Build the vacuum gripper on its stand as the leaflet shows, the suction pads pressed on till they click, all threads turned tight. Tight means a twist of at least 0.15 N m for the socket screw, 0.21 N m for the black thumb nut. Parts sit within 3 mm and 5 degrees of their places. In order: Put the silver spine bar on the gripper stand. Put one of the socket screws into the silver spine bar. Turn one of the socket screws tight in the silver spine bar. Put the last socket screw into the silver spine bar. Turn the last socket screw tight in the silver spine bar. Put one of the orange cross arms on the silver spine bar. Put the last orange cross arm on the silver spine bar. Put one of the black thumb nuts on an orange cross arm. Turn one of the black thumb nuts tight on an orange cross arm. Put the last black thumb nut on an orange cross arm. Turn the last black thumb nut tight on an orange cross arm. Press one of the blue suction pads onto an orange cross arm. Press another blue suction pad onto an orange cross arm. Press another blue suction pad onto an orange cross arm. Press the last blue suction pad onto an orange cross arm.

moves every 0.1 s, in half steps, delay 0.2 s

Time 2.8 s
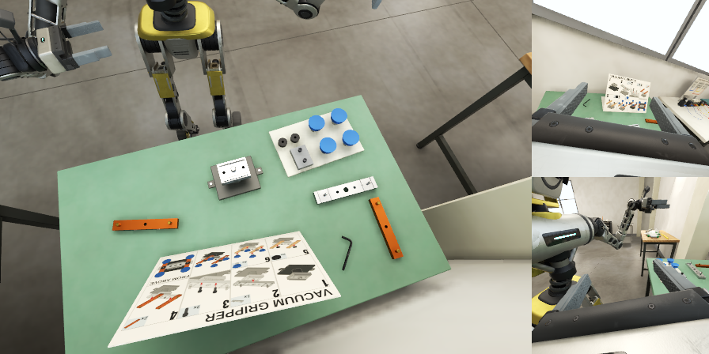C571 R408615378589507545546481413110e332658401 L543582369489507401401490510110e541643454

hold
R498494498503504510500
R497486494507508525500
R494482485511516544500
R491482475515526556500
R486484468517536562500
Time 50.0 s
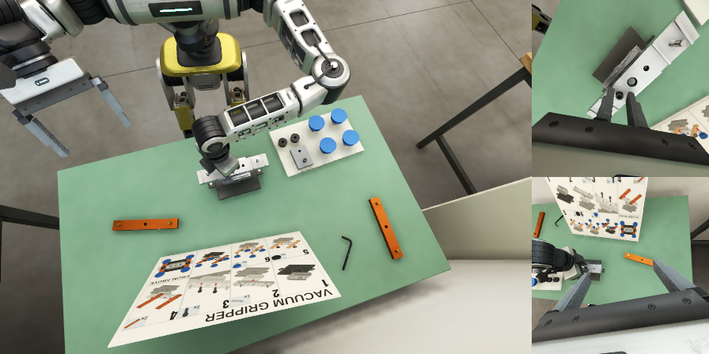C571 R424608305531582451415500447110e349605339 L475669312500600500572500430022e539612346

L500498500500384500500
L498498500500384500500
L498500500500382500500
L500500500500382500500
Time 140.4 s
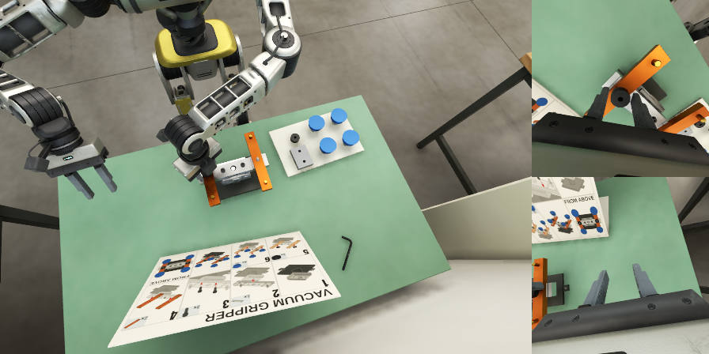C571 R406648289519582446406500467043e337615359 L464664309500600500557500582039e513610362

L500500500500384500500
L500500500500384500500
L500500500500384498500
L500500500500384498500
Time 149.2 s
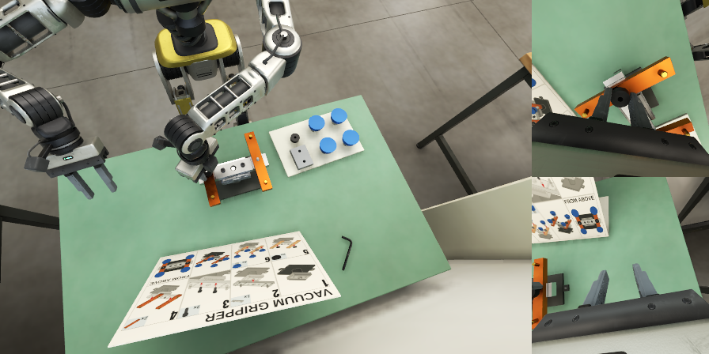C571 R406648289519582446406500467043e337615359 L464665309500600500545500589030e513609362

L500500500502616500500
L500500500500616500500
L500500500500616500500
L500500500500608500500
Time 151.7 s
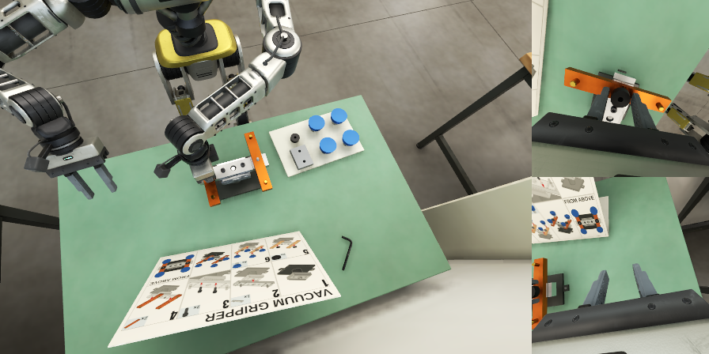C571 R406648289519582446406500467043e337616359 L464665309500600500452500588039e513610362

L500500500500384498500
L500500500500384498500
L498500500500384500500
L500500500500384500500
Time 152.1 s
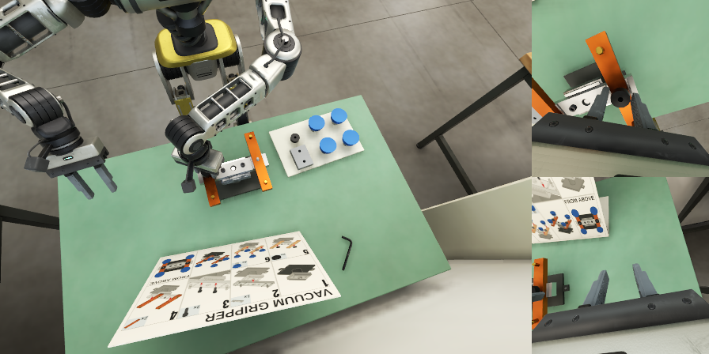C571 R406648289519582446406500467043e337615359 L464665309500600500402500520039e513612363

L500500500500384500500
L500500500500384500500
L500500500500392500461
L500500500500434500500
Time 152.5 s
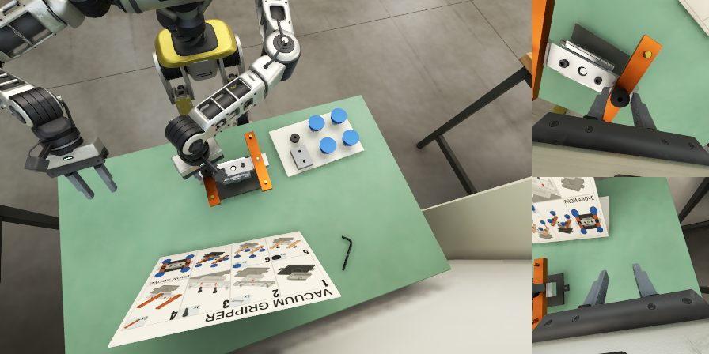C571 R406648289519582446406500467043e337615359 L464665309500600500416500446039e513613363

L500500500500478500500
L500500500500496500500
L500500500500508500500
L500500500500550500500
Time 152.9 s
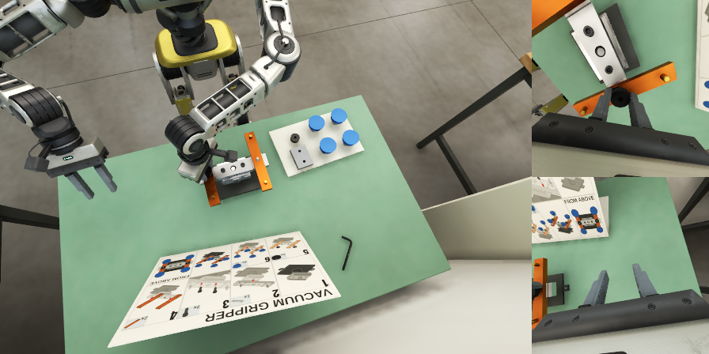C571 R406648289519582446406500467043e337615359 L464665309500600500464500407030e513613363

L500500500500594500500
L500500500500612500500
L500500500500614500500
L500500500500616500500
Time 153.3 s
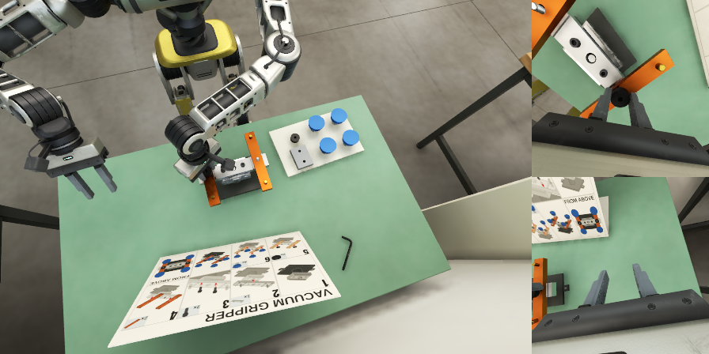C571 R406648289519582446406500467043e337615359 L464665309500600500433500426030e513613363

L500500500500618500500
L500500500500616500500
L500500500500616500500
L500500500500616500500
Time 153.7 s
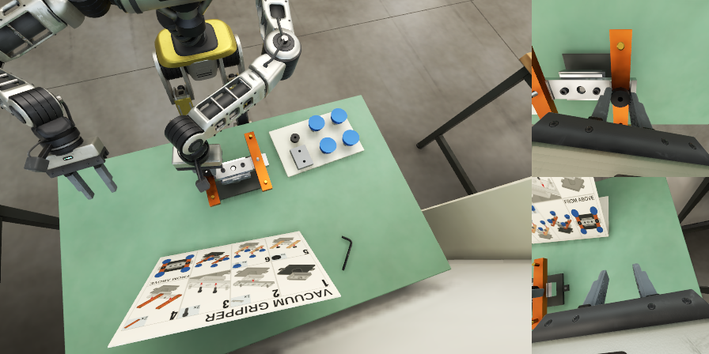C571 R406648289519582446406500467043e337615359 L464665309500600500400500505030e513611362

L500500500500616500500
L500500500500616502500
L500500500500616502500
L500500500500616500500
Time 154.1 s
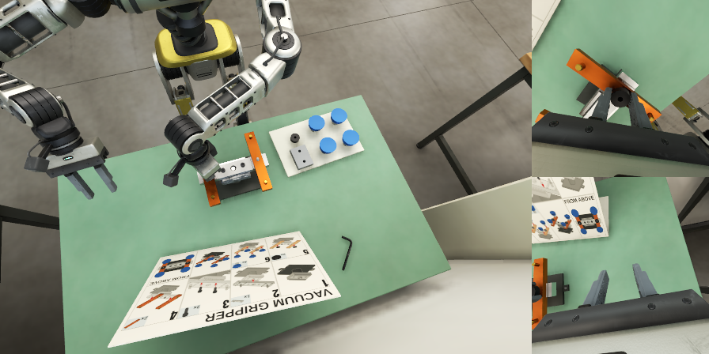C571 R406648289519582446406500467043e337615359 L464665309500600500440500580030e513610362

L500500500500618500500
L500500500502618500500
L500500500500616500500
L500500500500616500500
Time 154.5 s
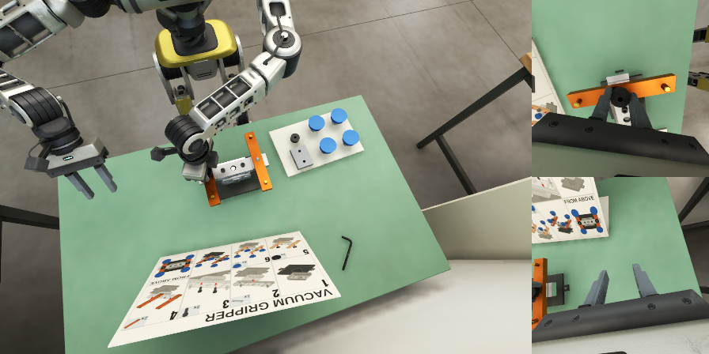C571 R406648289519582446406500467043e337615359 L464665309500600500513500599030e513610362

L500500500500616500500
L500500500500616500500
L500500500500616500500
L500500500500616500500
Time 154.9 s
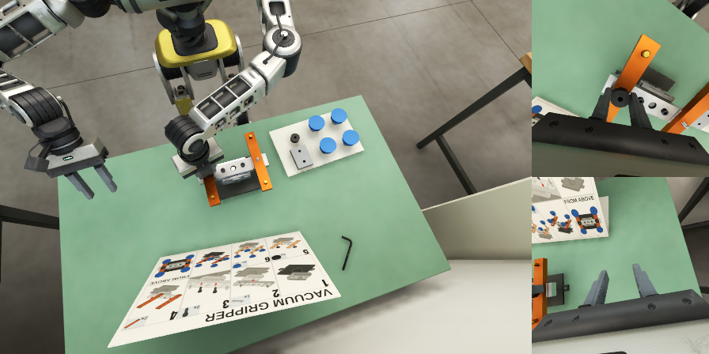C571 R406648289519582446406500467043e337615359 L464665309500600500590500543030e513609362

L500500500500608500500
L500500500500568500500
L500500500500524500500
hold
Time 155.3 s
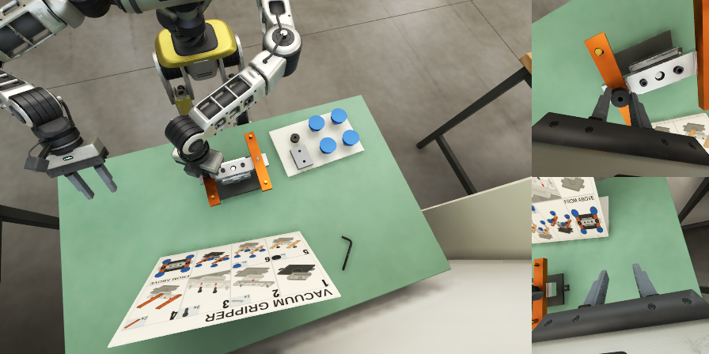C571 R406648289519582446406500467043e337615359 L464665309500600500592500460030e513609362

hold
L500500500500498500510
L500500500500490500509
L500500500500454500500
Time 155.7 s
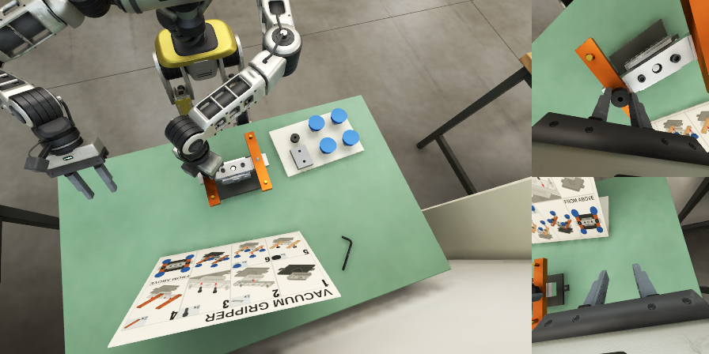C571 R406648289519582446406500467043e337615359 L464665309500600500587500450030e513609362

L500500500500416500500
L500500500500400500500
L500500500500398500500e496510498
L500500500500398500500
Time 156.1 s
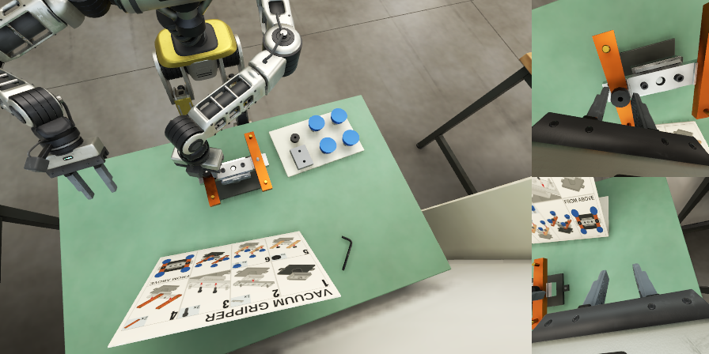C571 R406648289519582446406500467043e337615359 L464665309500600500600500492039e513609362

L500500500500398500500
L500500500500398500500
L500500500500398500500
L500500500500398500500
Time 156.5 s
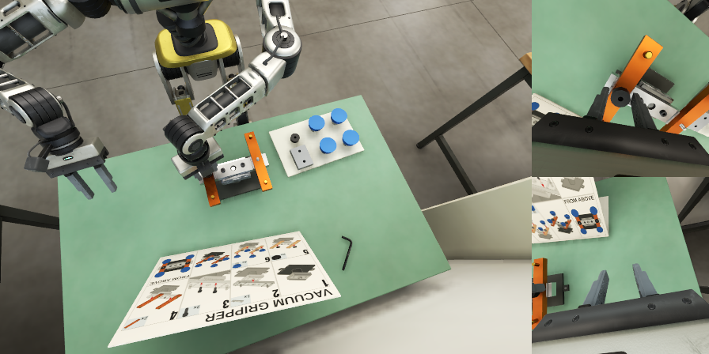C571 R406648289519582446406500467043e337616359 L464665309500600500577500564039e513610362

L500500500500398500500
L500500500500398500500
L500500500500398500500
L500500500500398500500
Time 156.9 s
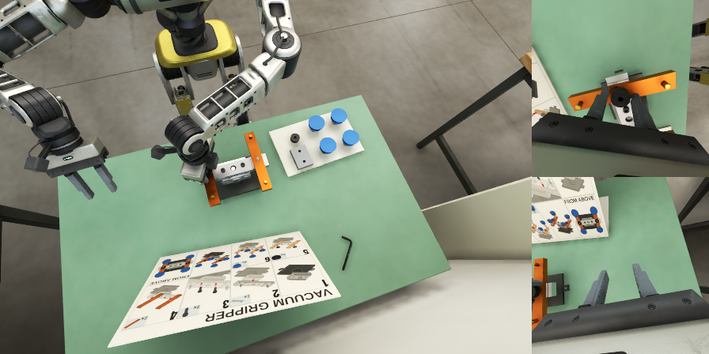C571 R406648289519582446406500467043e337616359 L464665309500600500510500600039e513610362

L500500500500404500500
L500500500500440500500
hold
hold
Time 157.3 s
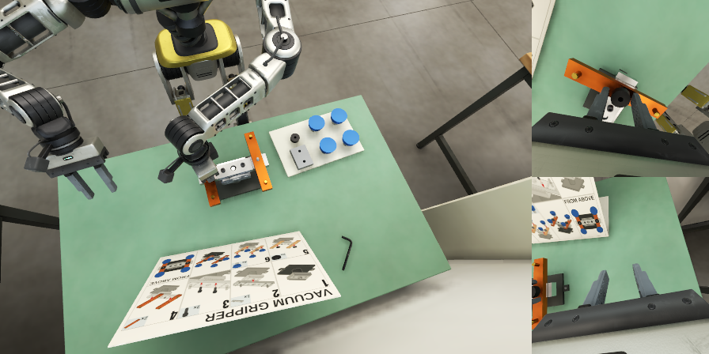C571 R406648289519582446406500467043e337616359 L464665309500600500442500581039e513611362

L500500500500500500461
hold
hold
L500500500
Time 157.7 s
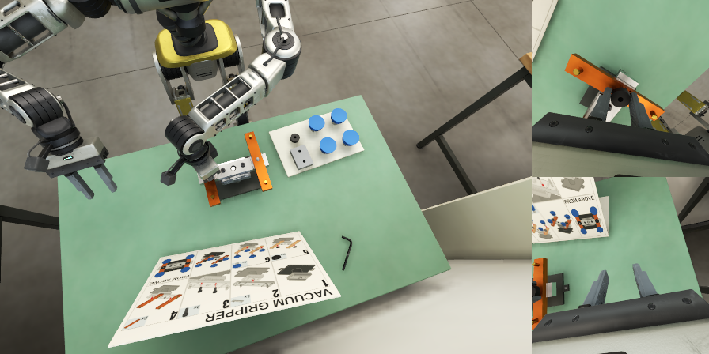C571 R406648289519582446406500467043e337616359 L464665309500600501439500579030e513611362

L500500500500508500500
L500500500500548500500
L500500500500588500500
L500500500500606500500
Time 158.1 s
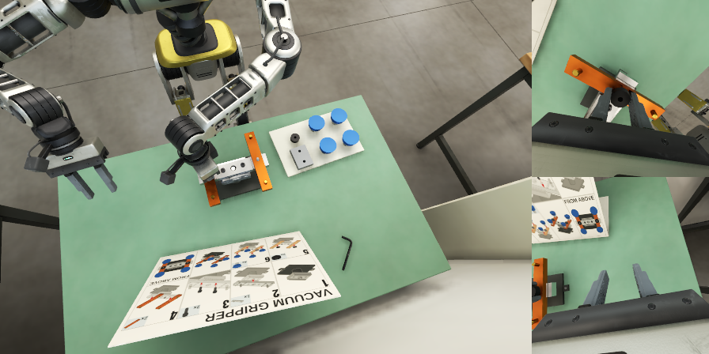C571 R406648289519582446406500467043e337616359 L464665309500600501445500583030e513611362

L500500500500604500500
L500500500500580500500
L500500500500554500500
L500500500500542500500
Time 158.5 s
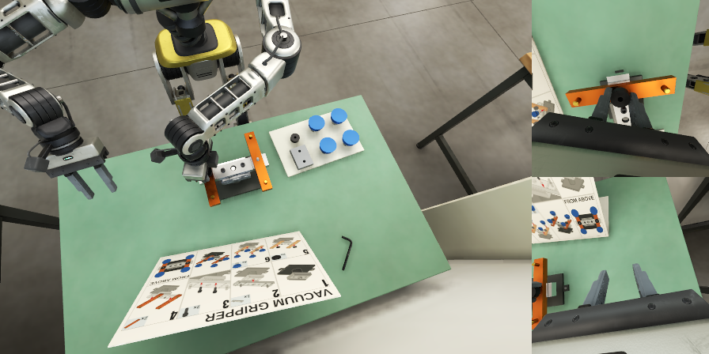C571 R406648289519582446406500467043e337616359 L464665309500600501516499599030e513610362

L500500500500538500500
L500500500500538502500
L500500500500540502500
L500500500500540500500
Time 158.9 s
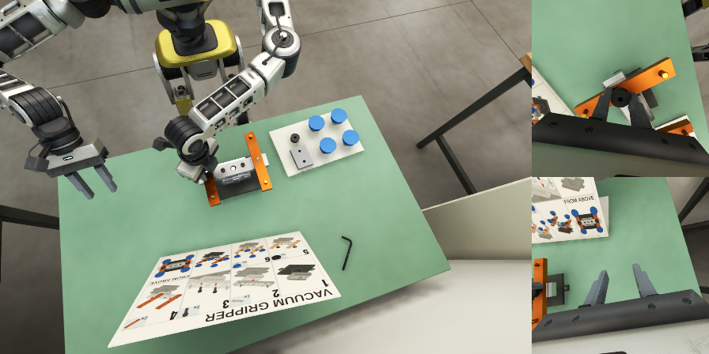C571 R406648289519582446406500467043e337616359 L464665309500600500547499588030e513610362

L500500500500538500500
L500500500500538500500
L500500500500540500500
L500500500500542500500
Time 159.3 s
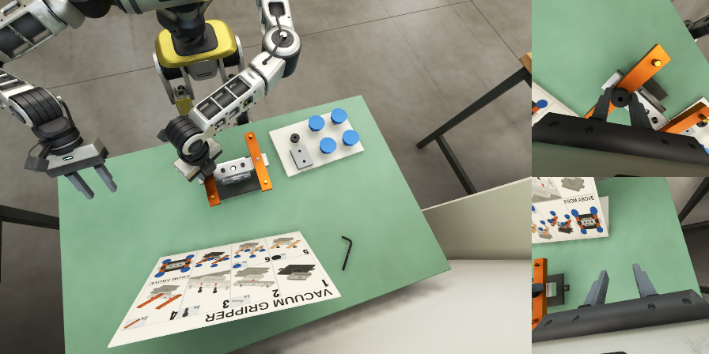C571 R406648289519582446406500467043e337616359 L464665309500600500570499571030e513609362

L500500500500542500500
L500500500500542500500
L500500500500540500500
L500500500500530500500
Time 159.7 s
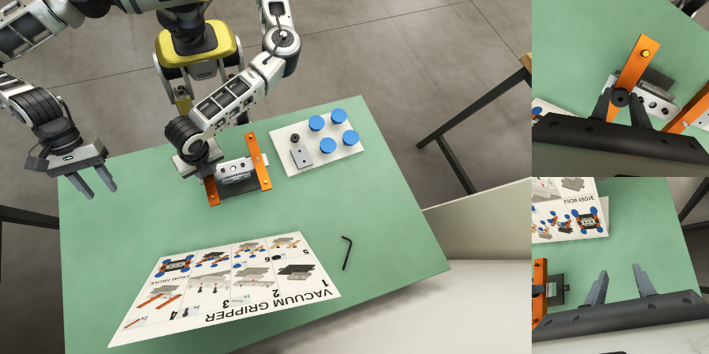C571 R406648289519582446406500467043e337616359 L464665309500600500588499548031e513609362

L500500500500520500500
L500500500500516500500
L500500500500514500500
L500500500500514500500
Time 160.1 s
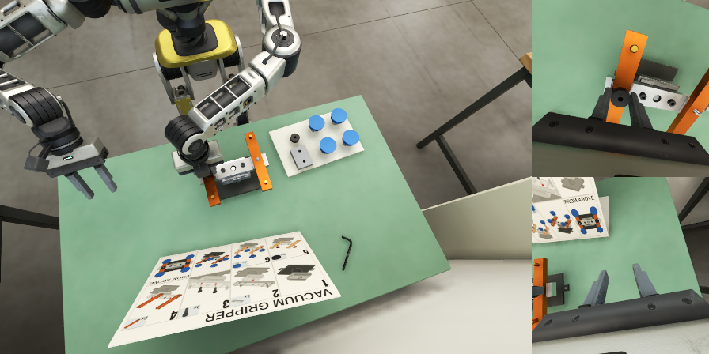C571 R406648289519582446406500467043e337616359 L464665309500600500595500530031e513609362

L500500500500516500500
L500500500500524500500
L500500500500534500500
L500500500500538500500
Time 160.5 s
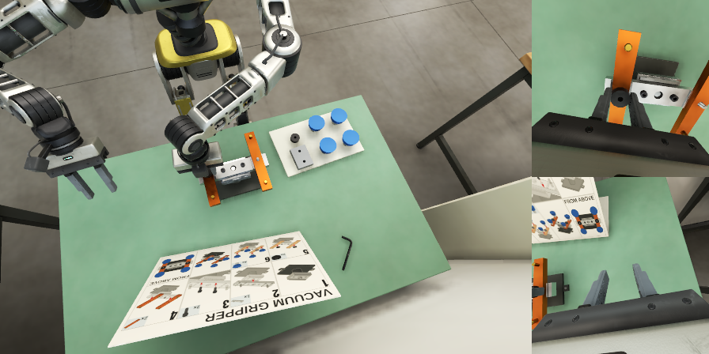C571 R406648289519582446406500467043e337616359 L464665309500600500598500519030e513609362

L500500500500538500500
L500500500500542500500
L500500500500542500500
L500500500502532500500
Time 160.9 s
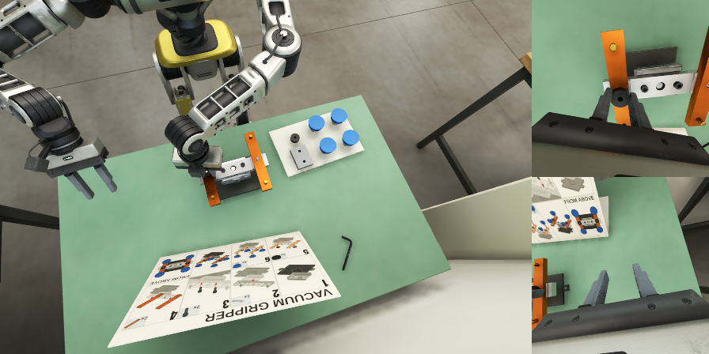C571 R406648289519582446406500467043e337616359 L464665309500600500600500492029e513609362

L500500500500490500500
hold
hold
hold
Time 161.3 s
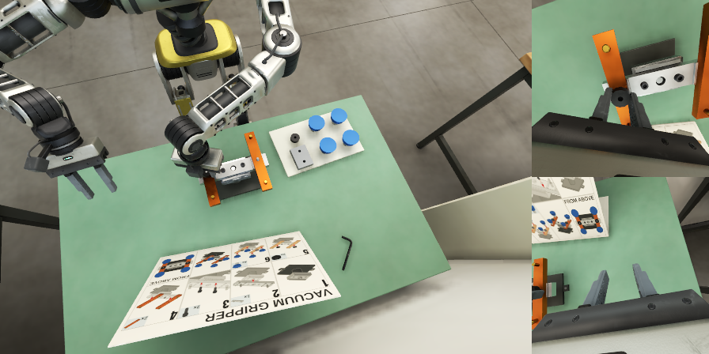C571 R406648289519582446406500467043e337616359 L464665309500600500599500485029e513609362

hold
L500500500500498500510
hold
hold
hold
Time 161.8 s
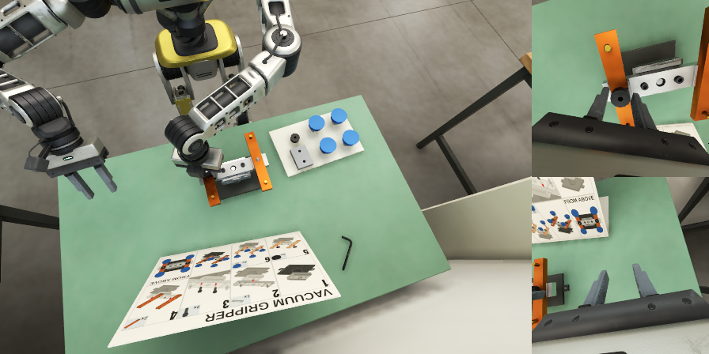C571 R406648289519582446406500467043e337616359 L464665309500600500599500485039e513609362

L500492500500498500500
L500472500500496500500
L509452507500484500500
L534440520500456500500
L556448533500432500500
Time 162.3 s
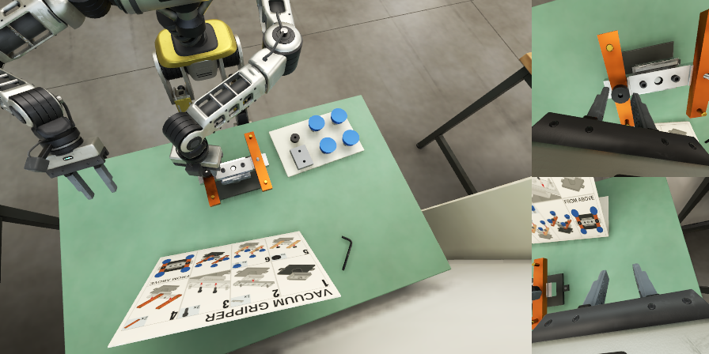C571 R406648289519582446406500467043e337616359 L464662309500600500599500487039e513607362

L569474543500420500500
L573498547502414500503
L571512545502412500500
L567518542500414500500
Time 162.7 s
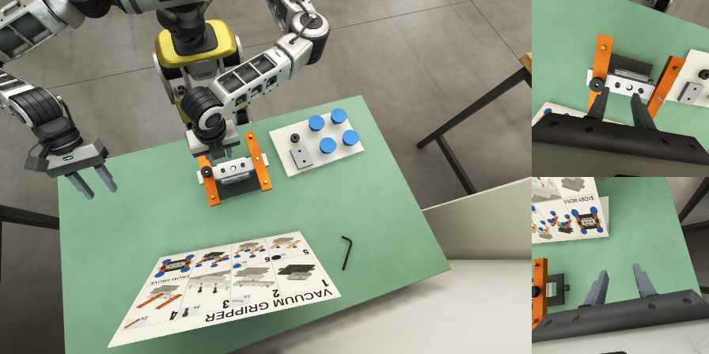C571 R406648289519582446406500467043e337616359 L477652317500600499592500540039e527603366

L564518540500414500500
L564518540502414500500
L562518540502414500500
L562518538500414500500
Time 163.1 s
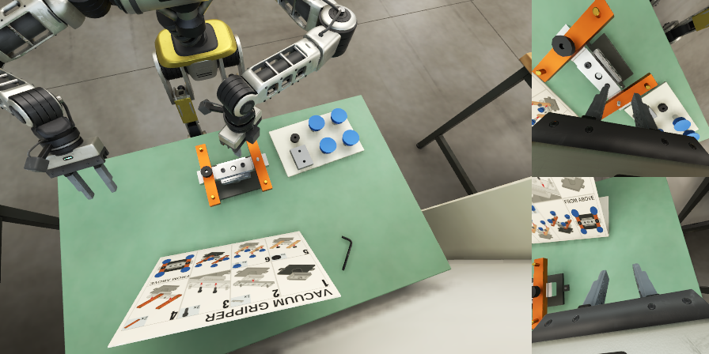C571 R406648289519582446406500467043e337616359 L492656326500600499548500588042e543605374

L562518538500414500500
L562518538500414500503
L562518540500412500500
L563520542502412500500
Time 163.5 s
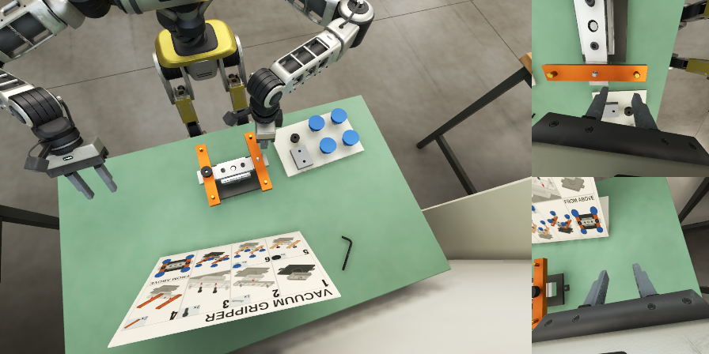C571 R406648289519582446406500467043e337616359 L506660334500600499484501599042e555607384

L567524542502414500500
L569532543500416500500
L571544543500418500500
L562550538500428500500
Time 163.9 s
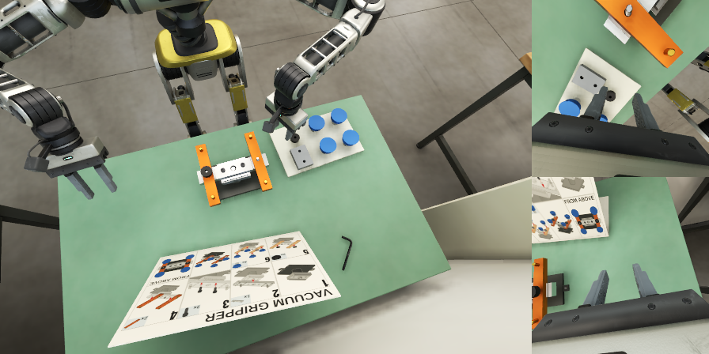C571 R406648289519582446406500467043e337616359 L520665343500600500427500568045e565610397

L539548525500450500500
L517538512500472500500
L506520503
L502504500500498500500
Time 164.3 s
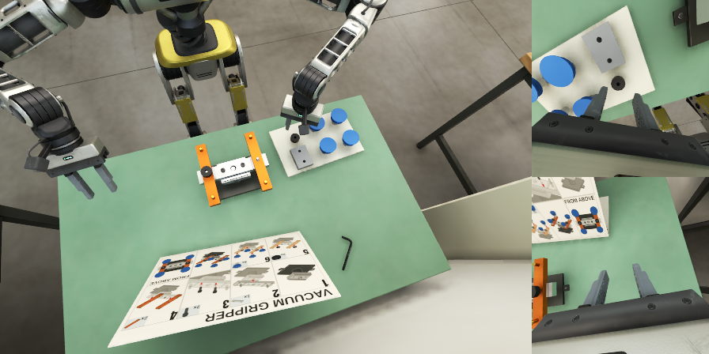C571 R406648289519582446406500467043e337616359 L532675350500600500404500528045e571613410

hold
hold
hold
L500522496
L503542494500502498500e495506489
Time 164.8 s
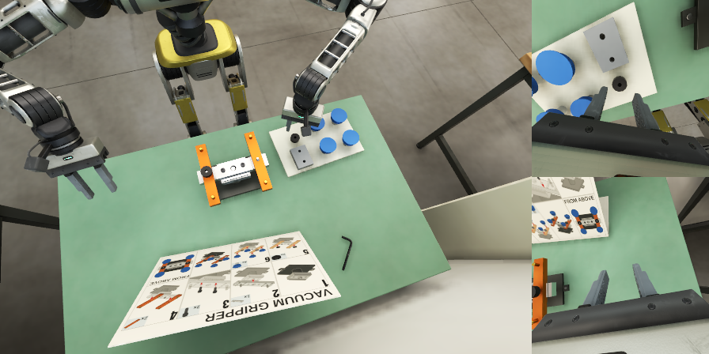C571 R406648289519582446406500467043e337616359 L532677350500600500403500525045e571614411

L502546496e495510491
L500540498500502500500
L500536500
L500526500
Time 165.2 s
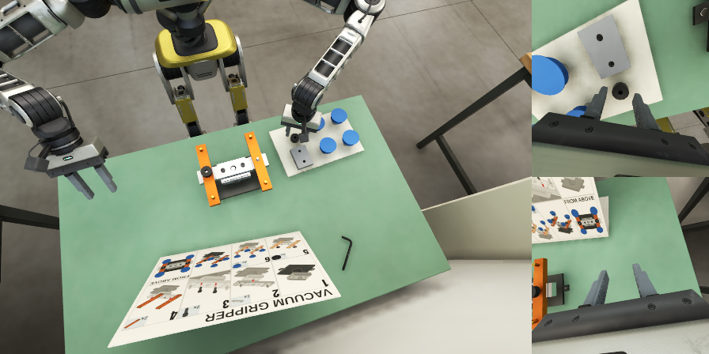C571 R406648289519582446406500467043e337616359 L532683350501600500403501526045e571616409

L500514500
hold
hold
L500498500500500500460
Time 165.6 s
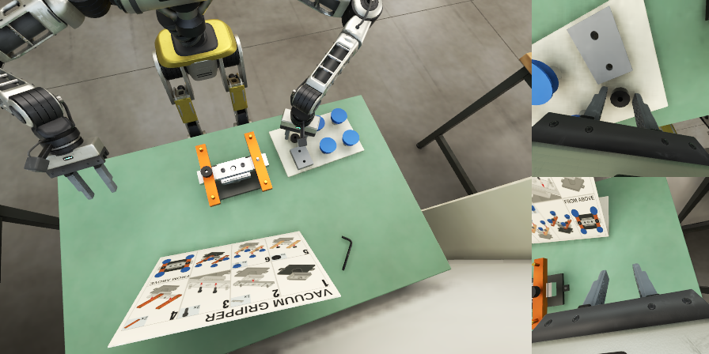C571 R406648289519582446406500467043e337615359 L532689350500600500404500527045e570618409

L500498500500500500460
L500500500500500500460
L500500500500500500490
L500500500500500500490
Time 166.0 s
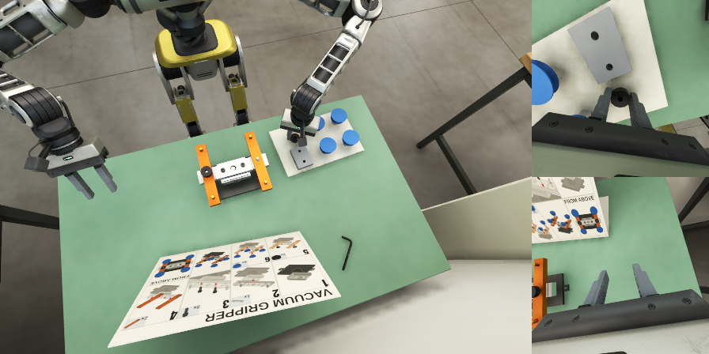C571 R406648289519582446406500467043e337615359 L532689350500600500404500527030e570618409

L500500500500500500490
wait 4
L498478500500494500500
L497454496500486500500
L486440486500470500500
L473436475500452500500
L464440467500444500500
